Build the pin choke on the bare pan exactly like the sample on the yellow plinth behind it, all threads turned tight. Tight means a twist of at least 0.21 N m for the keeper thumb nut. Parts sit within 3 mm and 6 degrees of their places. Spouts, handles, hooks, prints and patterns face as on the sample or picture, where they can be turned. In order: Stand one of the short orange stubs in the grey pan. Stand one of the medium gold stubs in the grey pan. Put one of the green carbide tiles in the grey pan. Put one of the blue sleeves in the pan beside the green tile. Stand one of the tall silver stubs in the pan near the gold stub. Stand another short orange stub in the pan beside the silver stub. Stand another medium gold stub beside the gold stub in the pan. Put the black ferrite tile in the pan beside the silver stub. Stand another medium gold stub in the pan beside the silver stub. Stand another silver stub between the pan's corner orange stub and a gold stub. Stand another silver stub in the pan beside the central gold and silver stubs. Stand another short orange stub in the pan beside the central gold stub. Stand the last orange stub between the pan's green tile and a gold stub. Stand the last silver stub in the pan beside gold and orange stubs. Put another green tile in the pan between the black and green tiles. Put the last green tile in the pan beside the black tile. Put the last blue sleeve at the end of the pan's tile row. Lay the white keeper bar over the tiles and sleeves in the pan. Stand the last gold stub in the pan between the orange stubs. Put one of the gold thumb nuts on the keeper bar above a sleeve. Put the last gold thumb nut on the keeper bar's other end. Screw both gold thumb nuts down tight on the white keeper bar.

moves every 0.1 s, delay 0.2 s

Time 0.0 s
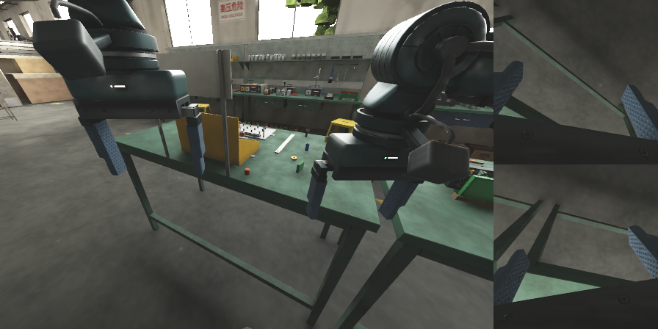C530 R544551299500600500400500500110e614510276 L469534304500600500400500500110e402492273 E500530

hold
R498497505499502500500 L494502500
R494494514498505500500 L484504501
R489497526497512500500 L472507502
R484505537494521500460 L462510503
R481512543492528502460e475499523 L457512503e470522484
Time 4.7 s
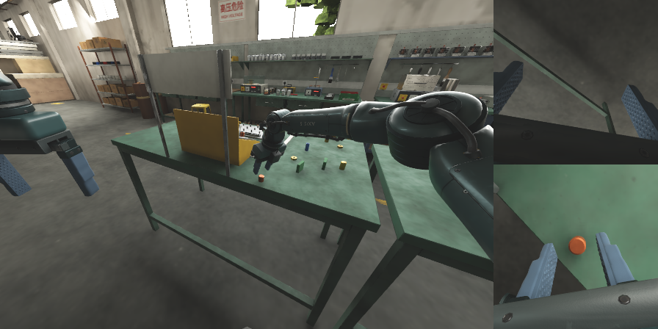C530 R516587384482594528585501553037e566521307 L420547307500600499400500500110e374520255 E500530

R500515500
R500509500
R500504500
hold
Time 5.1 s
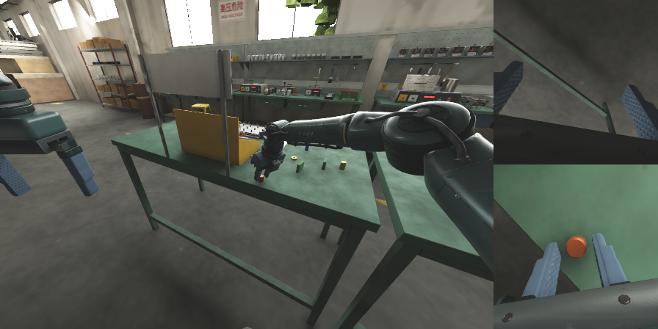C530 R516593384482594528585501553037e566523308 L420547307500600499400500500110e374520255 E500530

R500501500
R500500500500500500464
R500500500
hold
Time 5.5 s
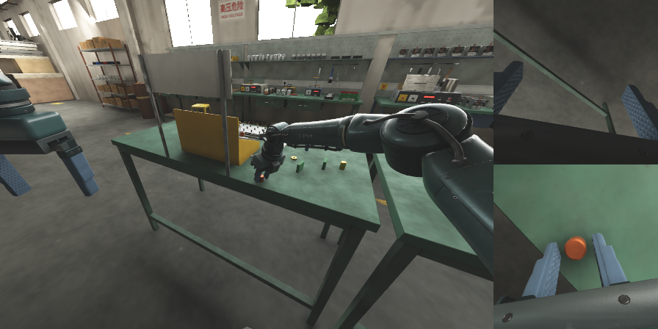C530 R516594384481594528585501553035e566524308 L420547307500600499400500500110e374520255 E500530

hold
hold
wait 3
R501487500
R503472501
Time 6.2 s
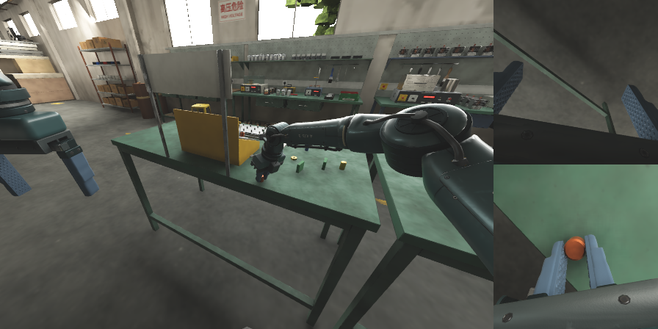C530 R516594384481594528585501553021e566524308 L420547307500600499400500500110e374520255 E500530

R511459502
R518456502
R519463502
R516475501
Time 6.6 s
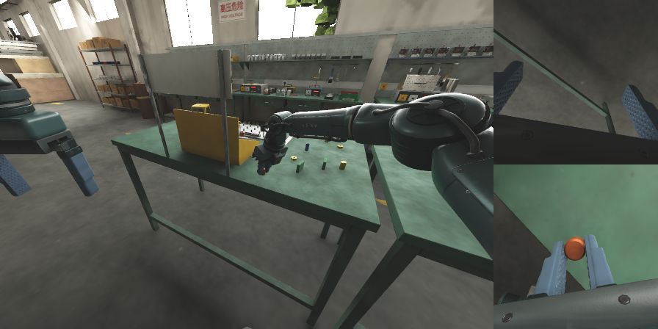C530 R519580384481594528585501553021e570517305 L420547307500600499400500500110e374520255 E500530

R509488501
hold
R499500500
hold
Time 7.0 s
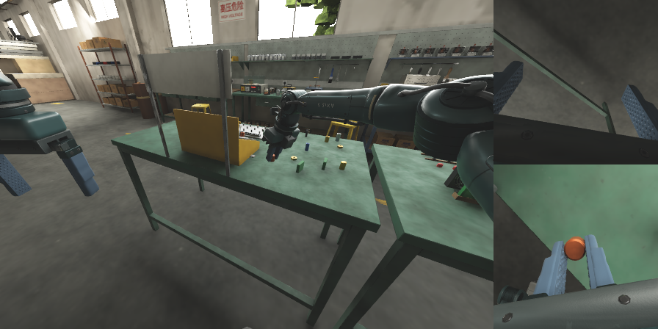C530 R525571385481594528585501553021e572515304 L420547307500600499400500500110e374520255 E500530

E502500
E517500
E544501
E577502
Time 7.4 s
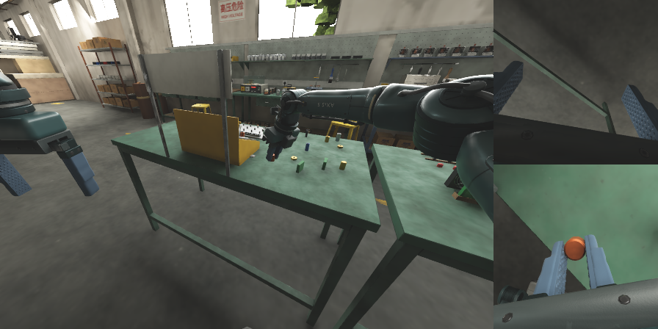C530 R527571384482594528586501551021e573515303 L421547308500600499400500502110e375520257 E501530

E608503
E628503
E636503
E629503
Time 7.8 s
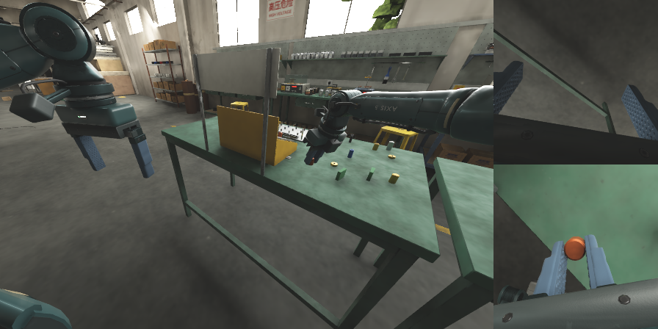C531 R577571367492594533598501521021e593515275 L452547330500600499406500534110e391520297 E520531

E610503
E578502
hold
hold
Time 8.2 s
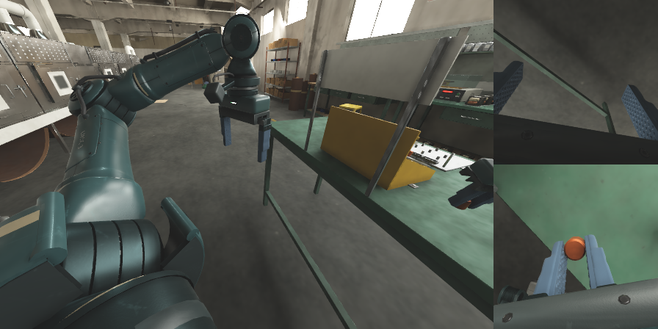C531 R638571309510594532594501467021e604514221 L511547342500600499437500578110e442519345 E551531

hold
hold
hold
hold
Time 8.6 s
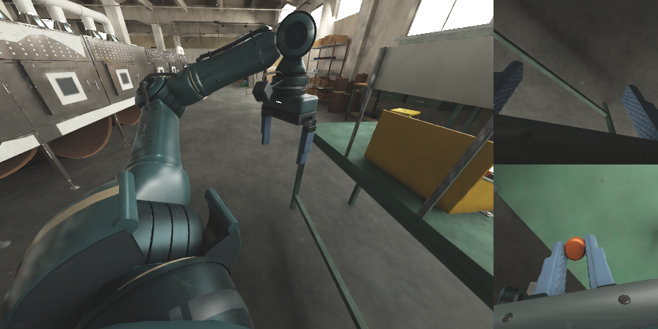C531 R645571295514594531591501458021e603514211 L523547340500600499446500584110e455519350 E557531

hold
R497491491
R494483481
R490481468
R487485457500500501500
R485487449
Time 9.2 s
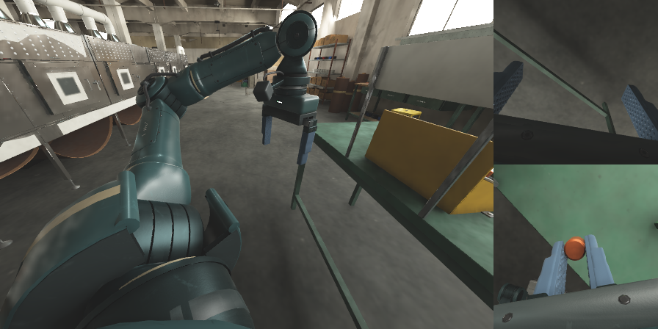C531 R643565287514594531591501458021e604509201 L523547340500600499446500584110e455519350 E557531

R483489447e500491442
R482489448e497497442
R483490448
R483490447
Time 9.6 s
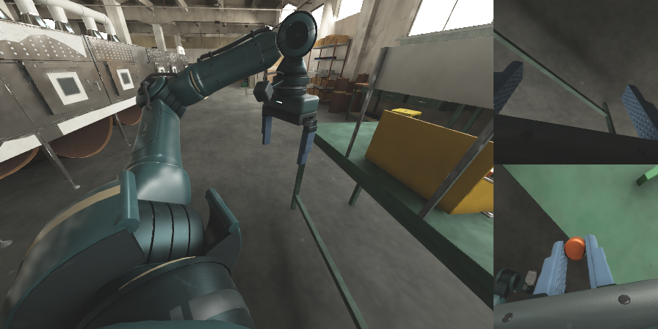C531 R636561267514594531591501458021e603504176 L523547340500600499446500584110e455519350 E557531

R483490448e491513446
R484490448e490519448
R484490447e486520450
R483490449500500501500e485525453
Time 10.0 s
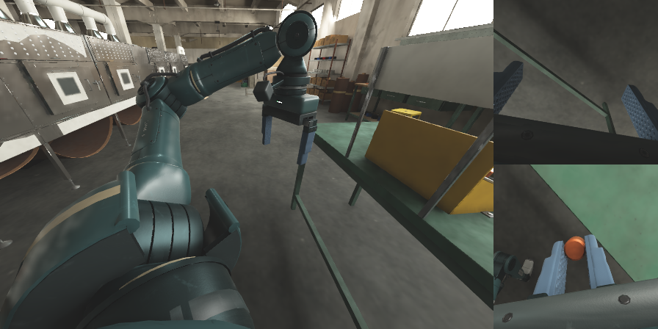C531 R629556244514594531591501458021e598508152 L523547340500600499446500584110e455519350 E557531

R483490449e485532456
R485491449
R486491451
R488494461
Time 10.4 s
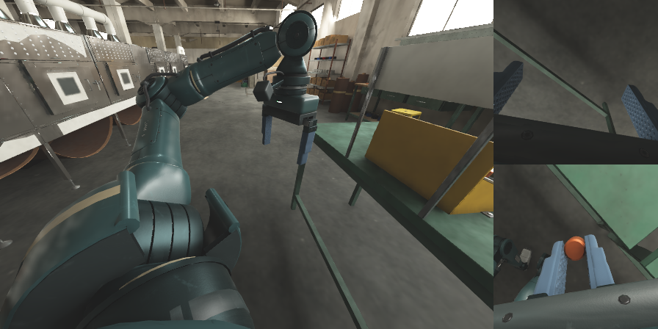C531 R621551218514594532590501457021e591522132 L523547340500600499446500584110e455519350 E557531

R492497473
R496498486
hold
hold
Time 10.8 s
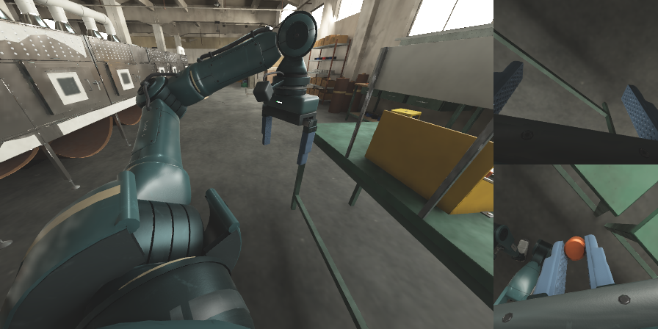C531 R617549206514594532590501457021e587531125 L523547340500600499446500584110e455519350 E557531

hold
hold
hold
B500502499
B500503499
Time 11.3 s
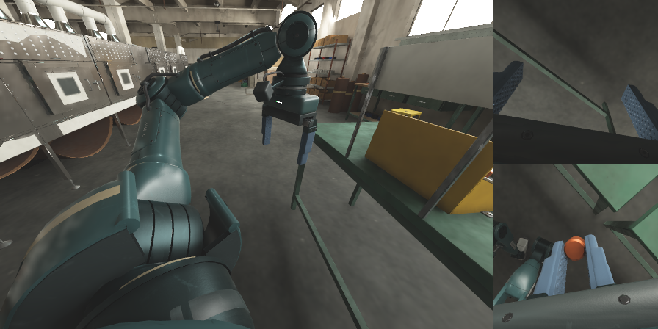C531 R617549206514594531590501457021e587531125 L523547340500600499446500584110e455519350 E557531

R500500500 B500504498
B500505498
B500506497
B499507496
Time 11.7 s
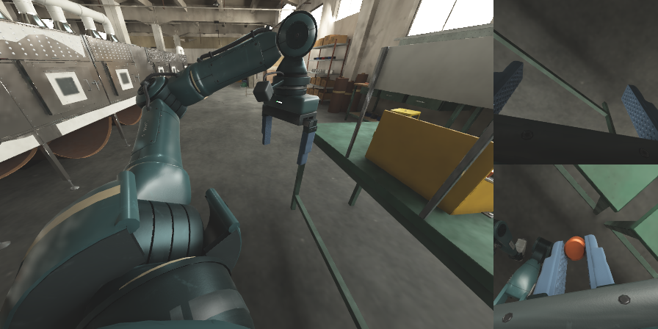C531 R617549206514594531590501457021e587531125 L523547340500600499446500584110e455519350 E557531

B499508496
B500509496
B500510495
B499511494
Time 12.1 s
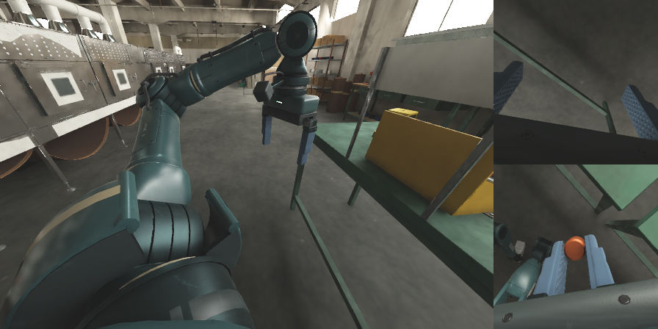C531 R617549206514594531590501457021e587531125 L523547340500600499446500584110e455519350 E557531

B499512494
B500513494
B500515493
B499516492
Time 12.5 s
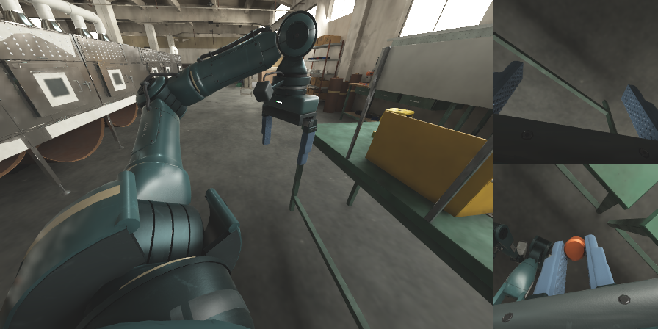C531 R617549206514594531590501457021e587531125 L523547340500600499446500584110e455519350 E557531

B499516492
B499517492
B499518491
B499519490
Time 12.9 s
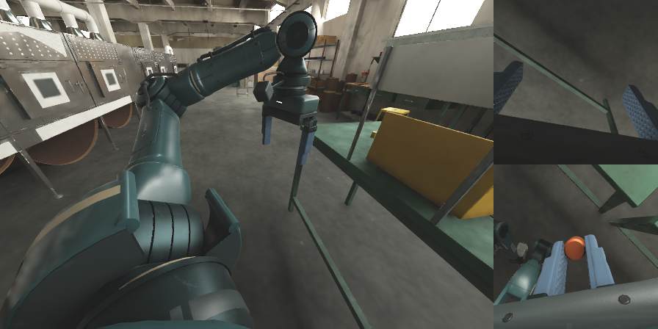C531 R617549206514594531590501457021e586531125 L523547340500600499446500584110e455519350 E557531

B500520490
B500522490
B499523489
B499523489
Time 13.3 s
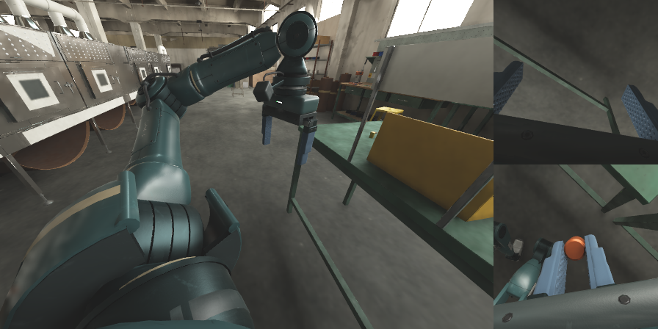C531 R617550206514594531590501457021e586531125 L523547340499600499446500584110e454519350 E557531

B499524488
B499525488
B499526487
B499526487
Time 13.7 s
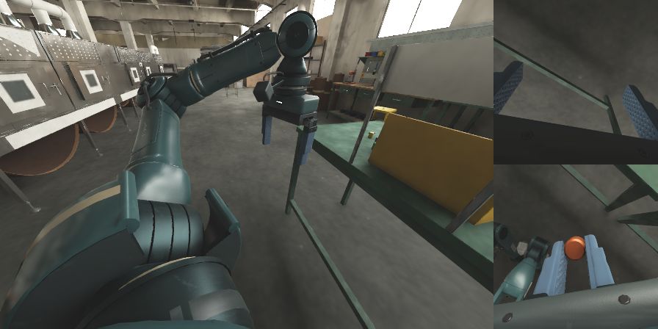C531 R617549206514594531590501457021e588531124 L523547340500600499446500584110e455519349 E557531

B499527486
B499528486
B499529486
B499530486
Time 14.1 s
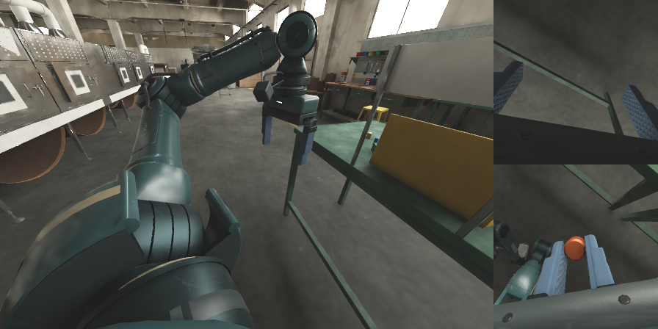C531 R617549206514594531590501457021e587531125 L523547340500600499446500584110e455519350 E557531

B499530485
B499531485
B499532484
B499533484
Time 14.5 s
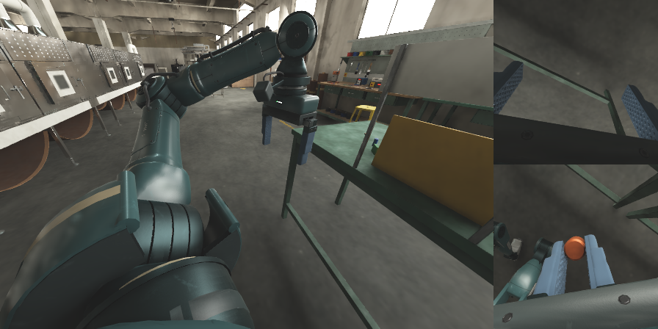C531 R617549206514594531590501457021e587531125 L523547340500600499446500584110e455519350 E557531

B499534484
B499534484
B499534483
B499535482
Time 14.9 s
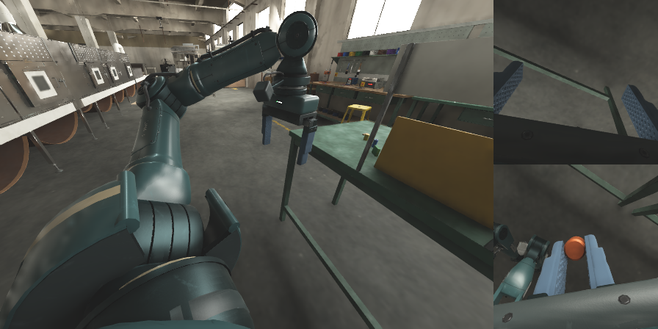C531 R617549206514594531590501457021e587531125 L523547340500600499446500584110e455519350 E557531

B499535482
B499536483
B498537483
B498537482
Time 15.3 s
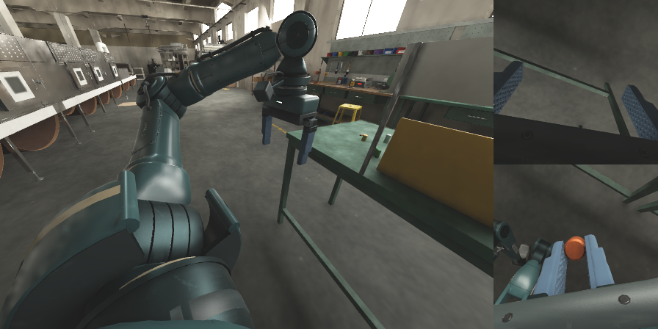C531 R617549206514594531590501457021e587531125 L523547340500600499446500584110e455519350 E557531

B499537481
B499538481
B499539481
B499539481
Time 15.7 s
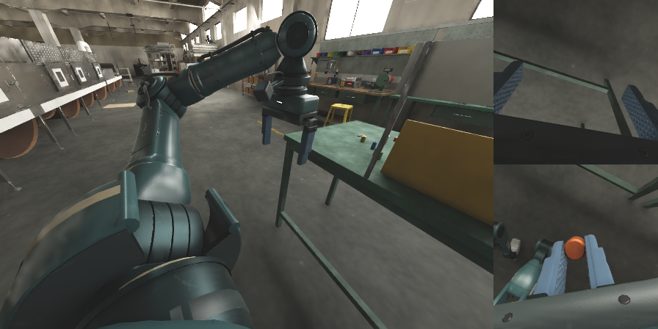C531 R617550206514594531590501457021e588531124 L523547340499600499446500584110e455519348 E557531

B499539481
B499539481
B499540481
B499540480
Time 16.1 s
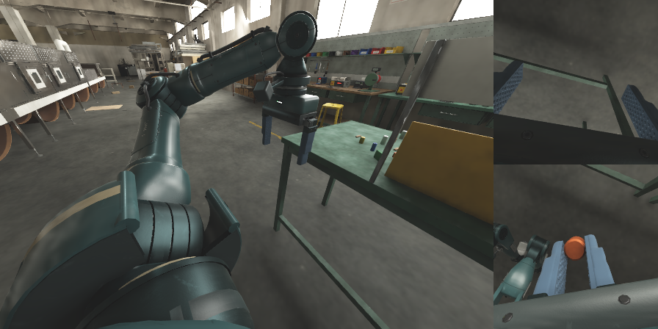C531 R617549206514594531590501457021e589531124 L523547340500600499446500584110e455519348 E557531

B499540480
B498540480
B498541480
B499541480
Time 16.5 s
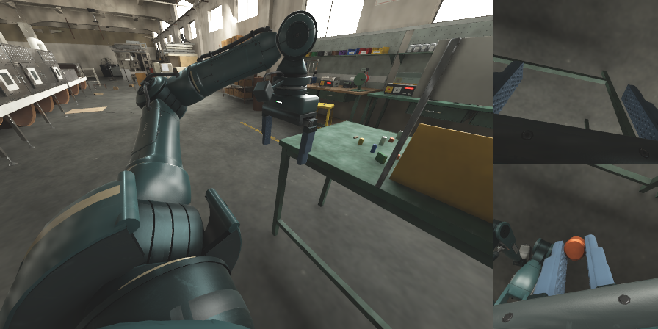C531 R617549206514594531590501457021e586531125 L523547340499600499446500584110e455519350 E557531

B499541480
B499541480
B499541480
B499540480
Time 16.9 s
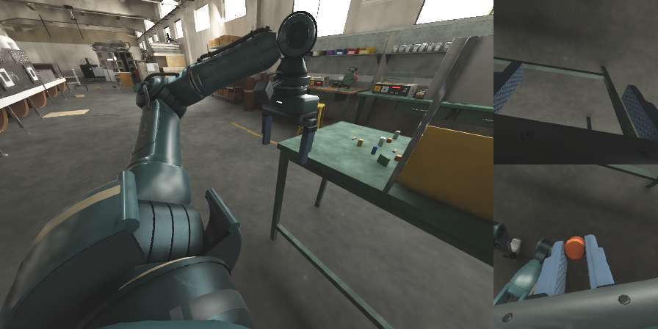C531 R617549206514594531590501457021e587531125 L523547340500600499446500584110e455519350 E557531

B499540480
B499541480
B498541480
B498541480
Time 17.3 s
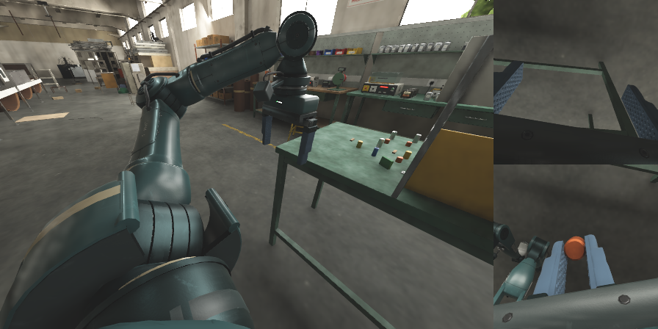C531 R617549206514594531590501457021e587531125 L523547340500600499446500584110e455519350 E557531

B499540480
B499540480
B499540481
B499541481
